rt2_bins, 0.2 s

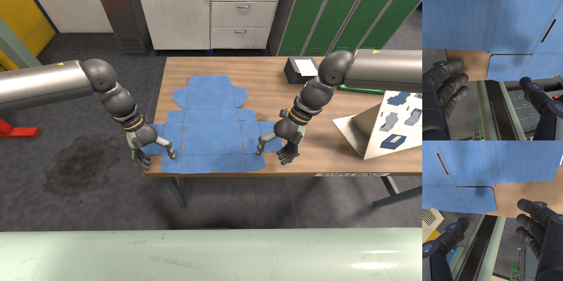R 414 -208 55, -28 31 -91, -7 -95 -30, 69, tips 0 -44 145, 23 43 146, 0 43 146, -23 43 146. L 409 178 36, -28 -29 -91, 12 -96 26, 75, tips 0 49 145, 23 -48 145, 0 -43 147, -23 -43 147. Base. Head -1 58. Camera 121 -1 609, 53 0 -85, -1 -100 0

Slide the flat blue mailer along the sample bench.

0 127 128 115 128 130 128 115 128 128 128 128 128 128 128 128 128 128 128 128 128 128 128 128 128 128 183 128 108 125 128 138 126 128 138 127 128 138 127 128 128 128 128 128
